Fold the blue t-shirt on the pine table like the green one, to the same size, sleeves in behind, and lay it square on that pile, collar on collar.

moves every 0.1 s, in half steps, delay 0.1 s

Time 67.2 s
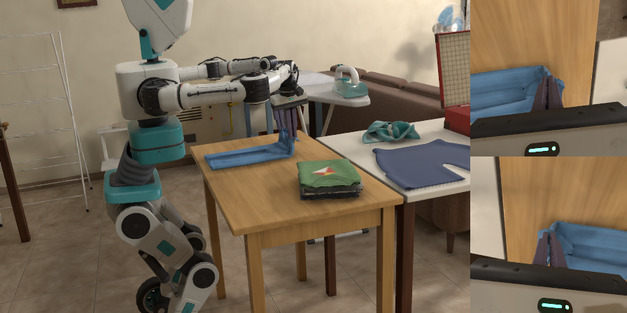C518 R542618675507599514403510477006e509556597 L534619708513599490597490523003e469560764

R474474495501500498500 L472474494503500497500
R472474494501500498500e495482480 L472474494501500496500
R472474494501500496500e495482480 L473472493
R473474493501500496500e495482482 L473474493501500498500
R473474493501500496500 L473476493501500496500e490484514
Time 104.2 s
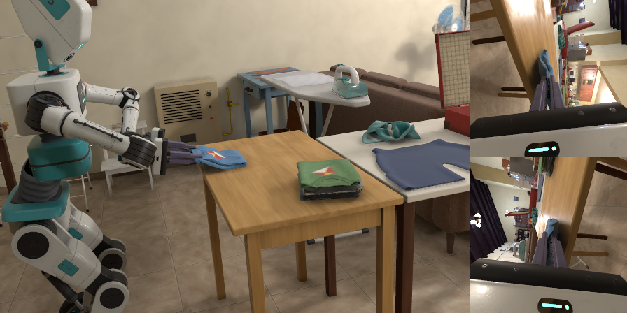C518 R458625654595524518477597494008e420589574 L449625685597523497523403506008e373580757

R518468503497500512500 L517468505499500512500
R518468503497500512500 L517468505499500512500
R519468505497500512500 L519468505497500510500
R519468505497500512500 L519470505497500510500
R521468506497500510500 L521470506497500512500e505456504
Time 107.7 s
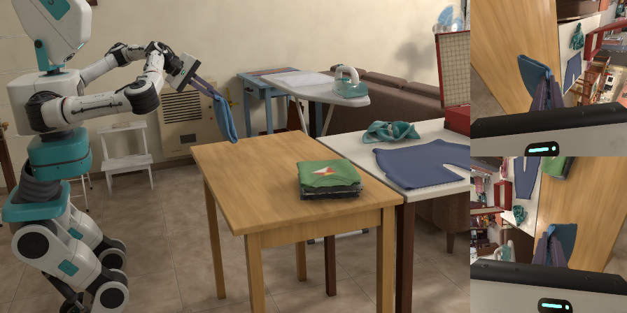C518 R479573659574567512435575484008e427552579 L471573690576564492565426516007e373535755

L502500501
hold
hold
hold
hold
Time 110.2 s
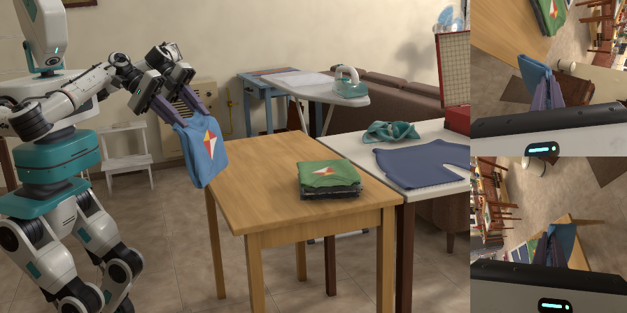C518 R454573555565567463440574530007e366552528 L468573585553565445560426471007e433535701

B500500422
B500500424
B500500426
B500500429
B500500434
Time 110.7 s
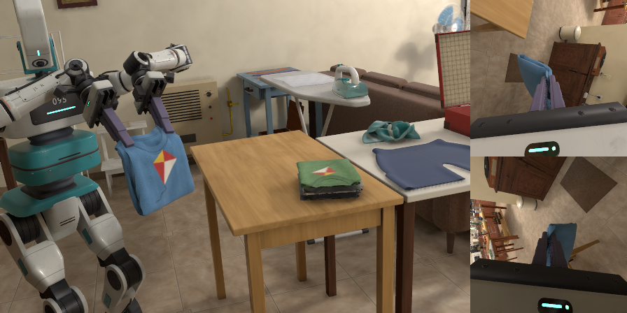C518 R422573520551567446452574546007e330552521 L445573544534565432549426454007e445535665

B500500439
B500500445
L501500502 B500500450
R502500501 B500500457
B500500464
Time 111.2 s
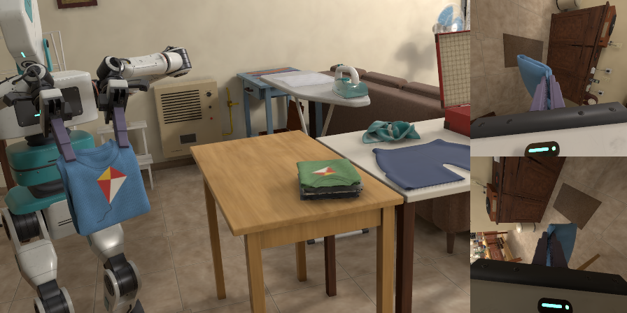C518 R391573501537567435464574556007e299552523 L418573519517565426537426444007e447535633

B500500471
B500500478
R502500501 L502500501 B500500486
L503500503 B500500494
B503500499
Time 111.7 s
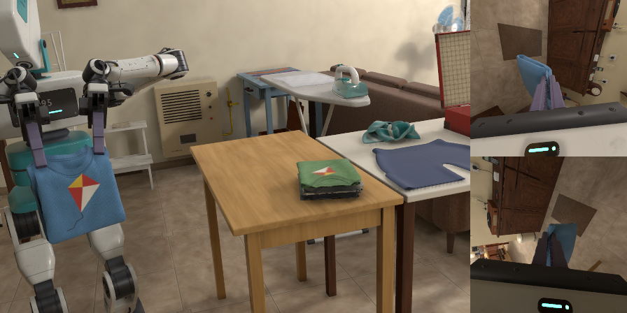C518 R381573496532567433468574559007e290552525 L409573513512565424533426442007e446535624

B509500500
L501500498 B517500500
R501502498 B526500500
B533500500
B539500500
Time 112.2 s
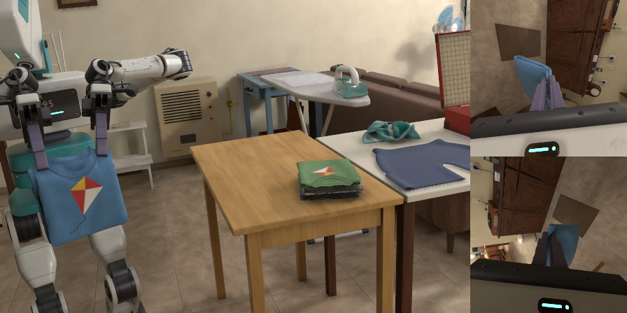C518 R387573487532567433468574559007e296552516 L415573503512564424533426442007e452535615

L501502498501500498500 B546500500
B552500500
L501502498 B556500500
B560500500
B563500500
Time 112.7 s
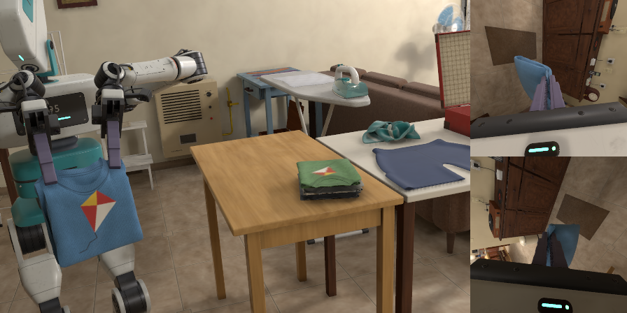C518 R401573461532567433468574559007e310552490 L430573477512564424532425442007e466535589

B566500500
B568500500
B569500501
B569500501
B568500500
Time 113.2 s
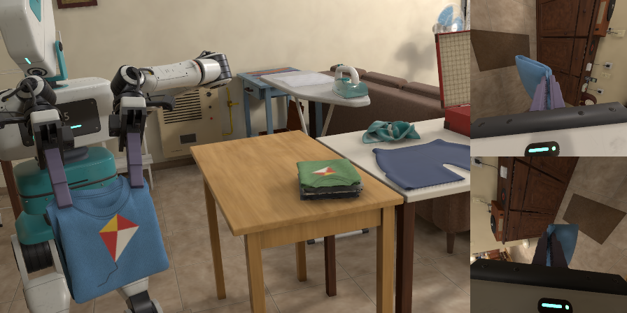C518 R420573428532567433468574559007e330552457 L449573444512564425532425442007e485535556

B566500500
B563500500
B560500500
B556500500
B550500500
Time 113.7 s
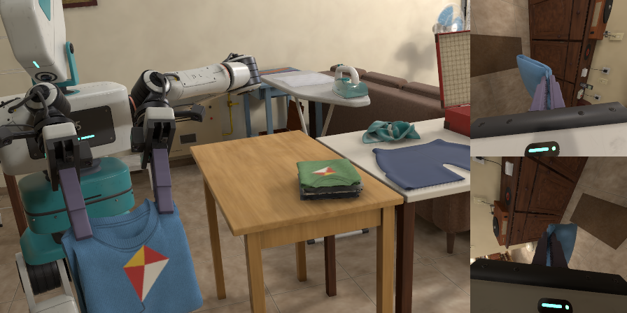C518 R436573400532567433468574559007e344552432 L465573417512564425532426442007e499535531

B544500500
B538500500
B532500500
B525500500
R499498502 B517500500
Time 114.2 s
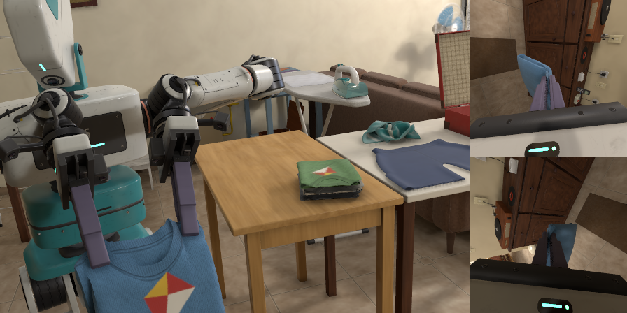C518 R448573380532567433468574559007e357552409 L476573396512565425532426442007e512535508

B509500500
B503500502
B501500506
B502500513
B504500520
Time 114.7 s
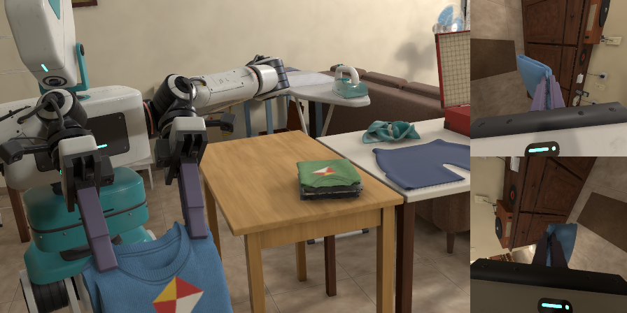C518 R452573379533567433467574558007e361552406 L480573396514564425534425442007e514535508

R502500501 L502500501 B505500527
R502500501 L502500501 B506500534
B507500541
R502500501500498500500 L502500501 B509500547
B510501553
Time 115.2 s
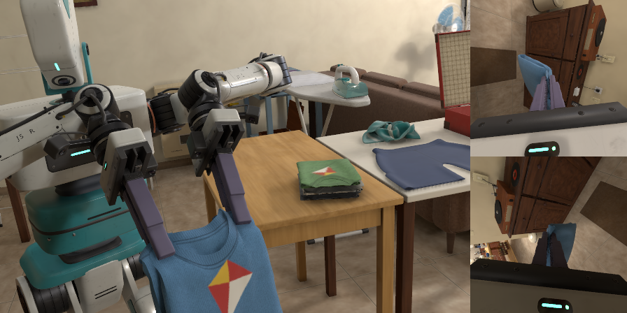C518 R474573386543567439458574552007e379552400 L499573407524564427541425448007e517535523

B510501558
L501500502500498500500 B511501563
B512500567
B513500571
B513501574
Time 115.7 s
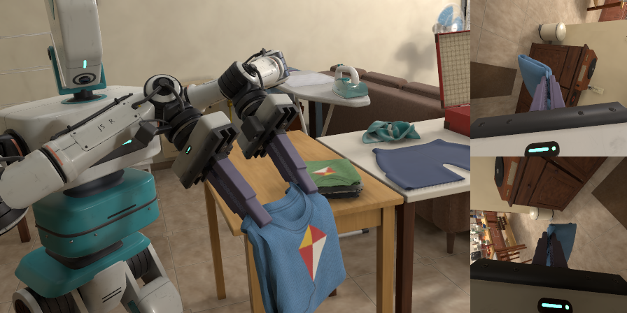C518 R506573403555567450448574542007e407552396 L526573429540564435552425459007e518535543

R501500502 B513502577
L501500502 B514501579
B514501580
B514501581
B514501581
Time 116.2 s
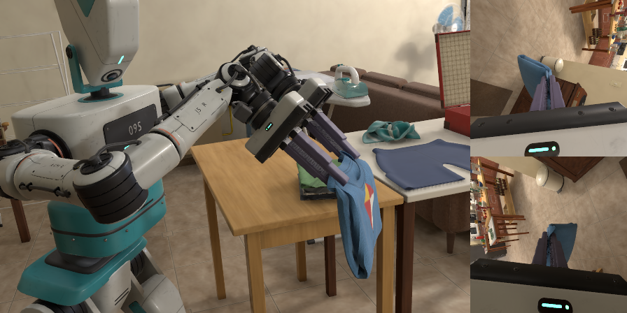C518 R542573438568567469438574524007e449552401 L553573469558564450562425476007e511535574

B514501581
B514501580
B514501578
B514501575
B513501572
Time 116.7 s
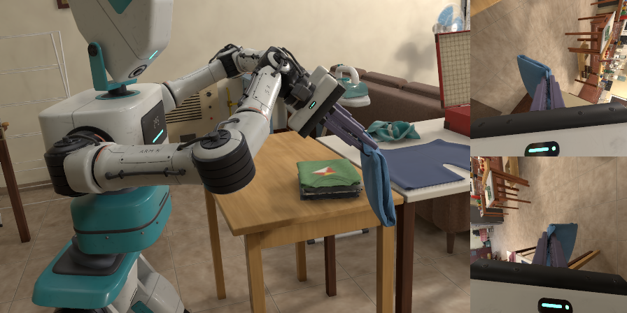C518 R566573483574567491433574504007e489552419 L567573516571564470566425496007e494535603

B512501569
B511501565
B510500560
L501500498 B510500555
R499498498 B509500549
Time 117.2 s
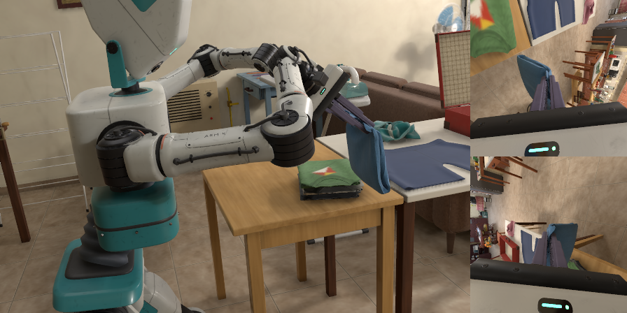C518 R575573526573567512435574486007e521552447 L567573558576564491565425515007e470535624

R501500498 B508500543
B506500537
B505501530
B504501523
R501500498 L501500498 B503500517
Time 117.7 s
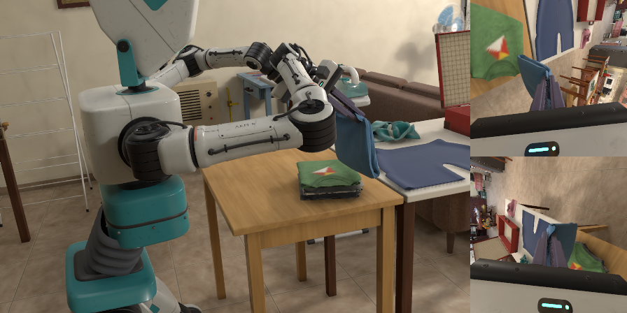C518 R574573548571567521437574477007e532552463 L563573579577564501562425523007e458535631

R501500496 L501500496 B502500510
hold
B502500499
B505499499
R500500500 B508500500
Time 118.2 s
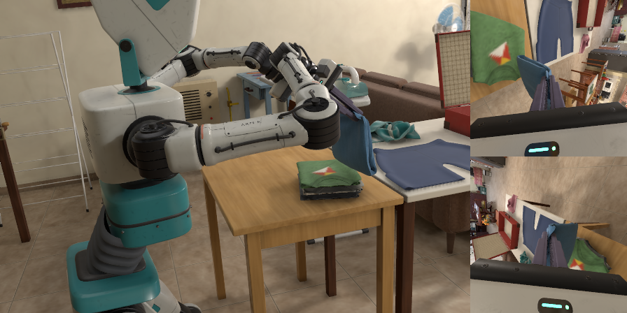C518 R575573551571567523438574476007e534552464 L563573581577564502562425524007e458535632

R500500500498500499500 B508500501
B506500500
hold
hold
hold
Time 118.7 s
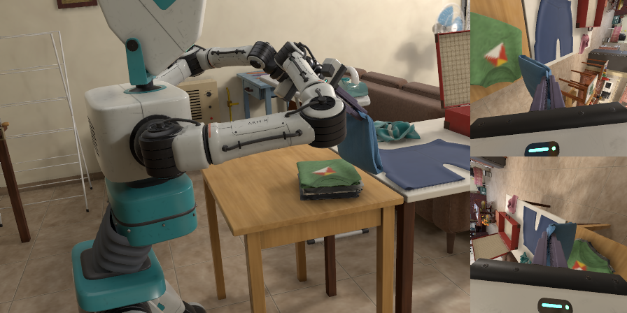C518 R578573552571567522438574476007e536552466 L566573582576564502562425524007e461535633

hold
hold
hold
hold
hold
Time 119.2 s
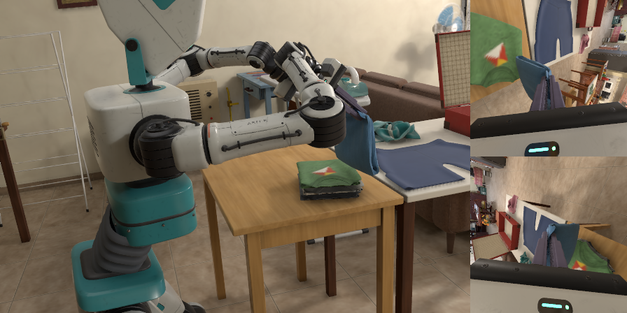C518 R578573552571567522438574476007e536552466 L565573582576564502562425524007e460535633

hold
hold
hold
hold
hold
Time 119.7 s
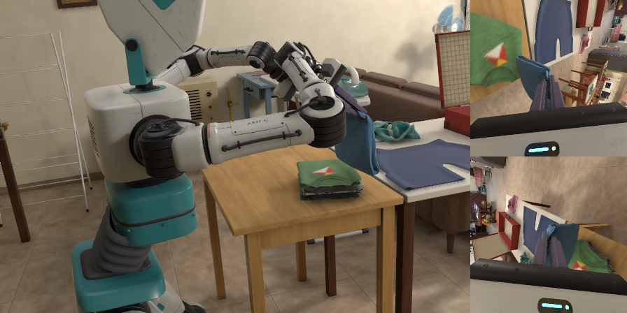C518 R578573552571567522438574476007e536552466 L565573582576564502562425524007e460535633

hold
hold
hold
hold
hold
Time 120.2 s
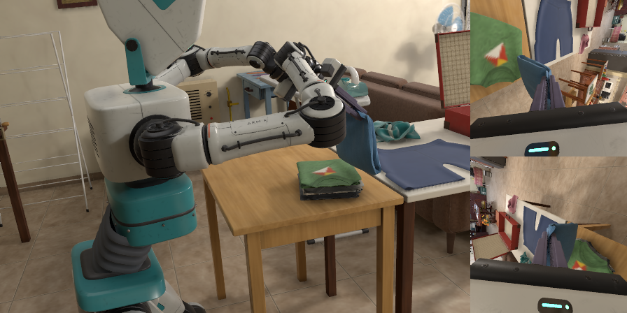C518 R578573552571567522438574476007e536552466 L565573582576564502562425524007e460535633

hold
hold
R501500502500498500500 L498500501500498500500
R501500504500496500500 L497500503500496500500
R502500507500494500500 L495500505498494499500
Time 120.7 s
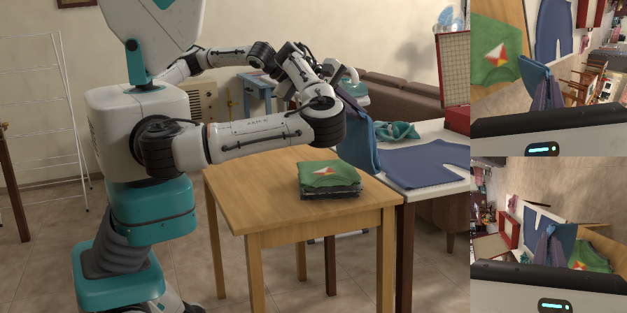C518 R578573552571567523438574475007e536552465 L565573582576564503562425525007e460535633

R501500513500492500500 L492500506498492499500
R502500517500490500500 L490498512500488500500
R503500519500486500500 L490498514500486500500
R502500523500484500500 L487500515500484500500
R503500528501482498500 L485500517500482500500
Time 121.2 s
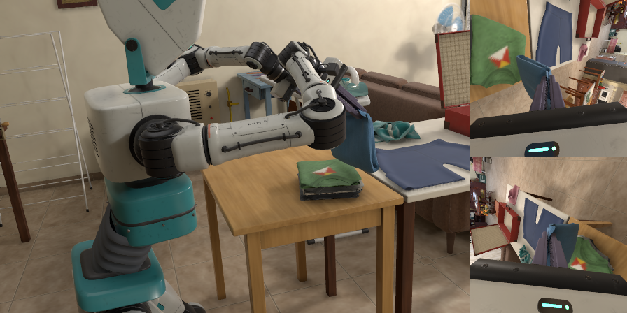C518 R578573556568567530441574469007e536552465 L563573585576564510559425531007e460534633

R502500532501478498500 L482500520500478500500
R503500534500476500500 L481500522500476500500
R504500538500476500500 L481500522500476500500
R501500542501474498500 L481500522502474501500
R500500544501472498500 L479502523502472501500
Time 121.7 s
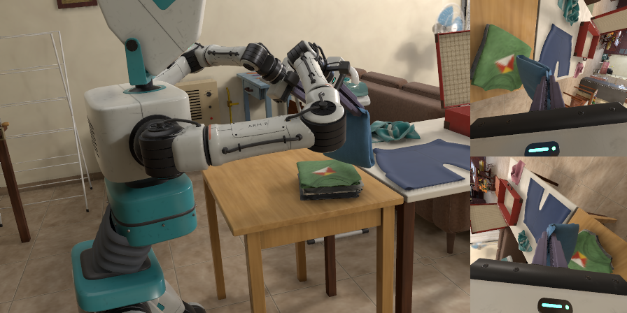C518 R579573566561567544449575457007e536554466 L558573591572564526551425543007e461532631

R502502544502472501500 L479502523500472500500
R501502548502472499500 L479502523500472500500e511486482
R501500550502470499500 L481502524500470500500e514486479
R499502549501470498500 L481502522501470498500e516490480
R499504549501470498500 L481504522502470499500
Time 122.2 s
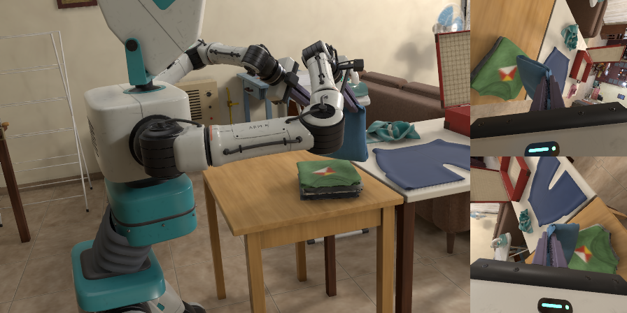C518 R579574579547566559463575446007e536556470 L552574597562564545537425554007e464529627

R499504549502472499500 L481504522502470501500
R497504549502472499500 L484506520500472500500
R495504548501472498500 L486506521500472500500
R495506546500474500500 L486506519500474500500
R496506543502476501500 L487506515502476501500
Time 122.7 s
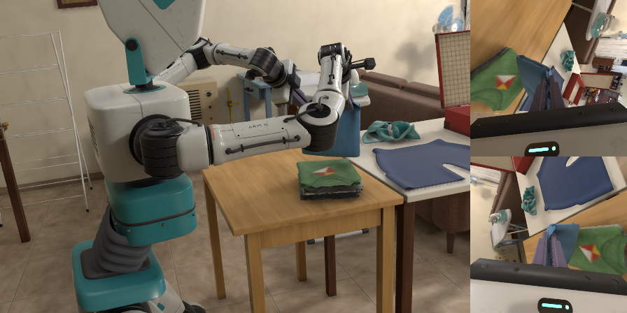C518 R578575593529565570479576438007e535558479 L548575603548563561521424562007e469529622

R495506540502476499500 L489506516502476501500e510488478
R496506538501478498500 L490508514500478500500e504478476
R497504534501482498500 L490506514501480498500e502476478
R496504530501484498500 L492504512500484500500e503482480
R496504524501486498500 L496504507500486500500e505488483
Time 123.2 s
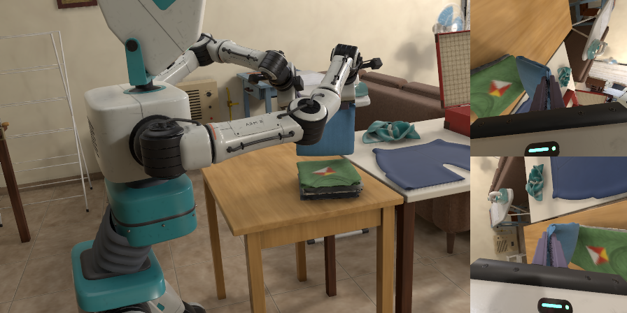C518 R577577604514565575492576436007e531557491 L545577607535562570508423564007e471525616

R497504520501490498500 L496504507500488500500e504492487
R498502516501492498500 L496502505500490500500e503492488
R499502512500494500500 L497502503e501488490
R500502506 L499502502501496498500e498488493
R499500502 Le499494496
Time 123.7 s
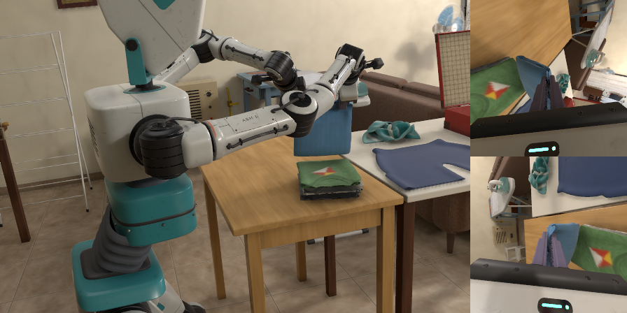C518 R577578608508565576498576435007e527555500 L544578609528562573502423564007e472522611

L500500500
R500500500
R500500500500498500500
hold
hold
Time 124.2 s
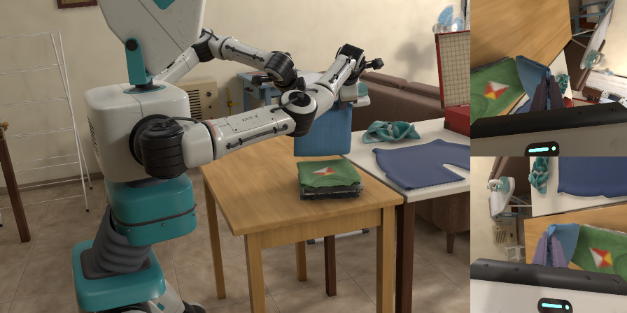C518 R576578608507564576498576436007e527555500 L544578609528562573501423564007e472521611

R500500500
hold
L498500499
hold
L498498499
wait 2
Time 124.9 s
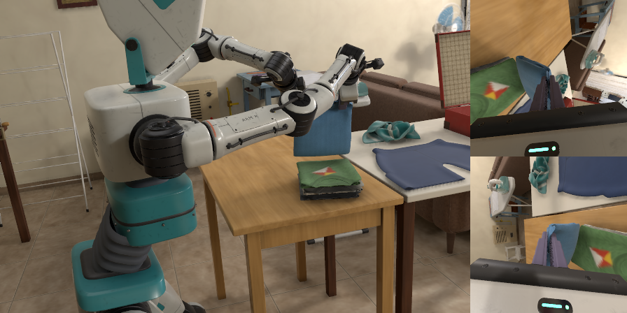C518 R576578608507564576498576436007e527555500 L544578609528562573501423564007e472521611

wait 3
R500518492 L500518492
R500534484 L500536484
R501532480 L500532477
R500516477 L498516477
R498510477 L498510479498500499500
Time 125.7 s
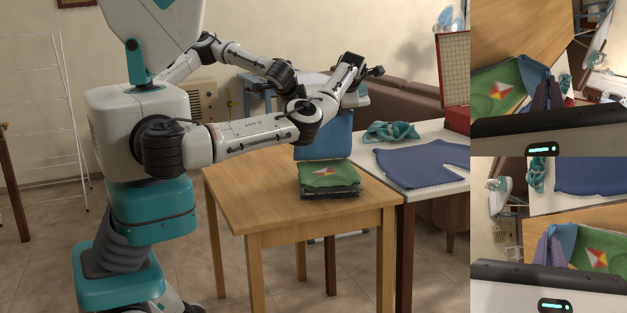C518 R577584605507564576498576436007e530561494 L544583605528562573501423564007e475524609

R498512477 L500512479
R500514479498500499500 L500512479
R498512479 L498512477
R498512479 L500512479498500499500e507496481
R500514479 L500514479e504490478
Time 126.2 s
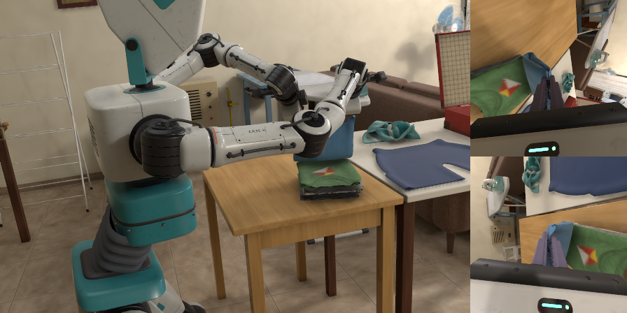C518 R576587599508565576498576435007e533565486 L543587599528563573502424565007e478525605

R499514481498498499500e506504479 L500512479e506494479
R499514481 L499514481498500501500e505496481
R499512481 L498514483
R499516481 L498514483
R500514484 L501516482
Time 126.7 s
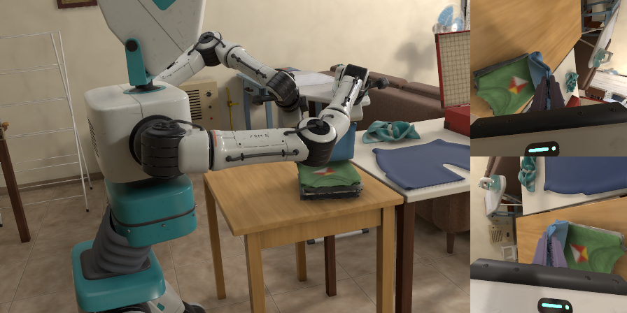C518 R576591593508566575498575434007e534568480 L543591594528564572502425566007e479524600

R501516482498500501500 L501516482
R498516483 L498516483498500499500
R500516484 L498516483
R500516484 L498516483
R498516483 L500516484498498499500
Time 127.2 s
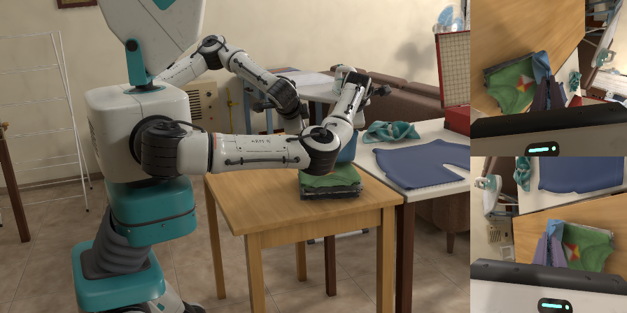C518 R576595589507566575498575434007e535571475 L543595589528564571502425566007e482527597

R500518484498500499500 L500518484
R500518485 L500518485
R500518485 L500516485
R500518484 L498518485
R500518485 L498518485
